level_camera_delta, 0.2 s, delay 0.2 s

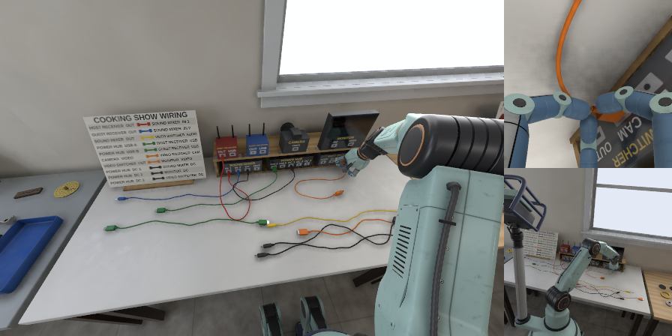R 443 569 570, 0 91 40, -14 -40 91, 11, tips 0 -7 129, 14 9 133, -14 9 133. Base. Head -8 45. Camera 596, 0 71 71, 100 0 0

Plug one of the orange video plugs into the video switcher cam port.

R506469471495517503504t500492504i499499500m501499500 B500500500 E500500
